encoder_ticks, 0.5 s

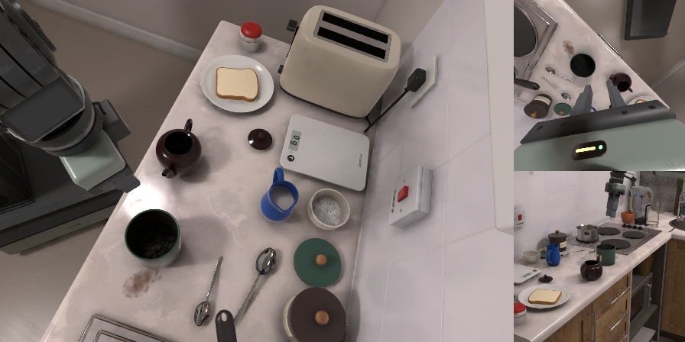R joints 74 159 11 -91 -83, 282 -634 263, 18 8 -98, -16 99 5, 33. Torso joints 914. Camera 293 -872 703, 34 33 -88, 87 -46 17
2892,159,2176,1009,1105,33,914

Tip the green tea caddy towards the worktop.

2929,251,2296,1005,978,33,914
